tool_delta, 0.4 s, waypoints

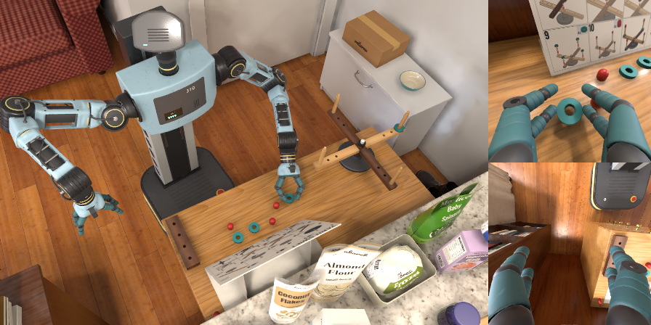R -443 1156 533, 0 100 0, 83 0 56, 112, tips 19 -66 131, 19 66 131, -19 66 131, -19 -66 131. L 205 1358 717, 7 56 -83, -100 0 -9, 32, tips 19 25 131, 19 -24 130, -19 -27 131, -19 28 132. Base. Camera 2087, 2 84 54, 100 -2 0

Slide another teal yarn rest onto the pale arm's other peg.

R500500500 L567488456500500501502t500500500i500499500m500504500r500497499 B500500500
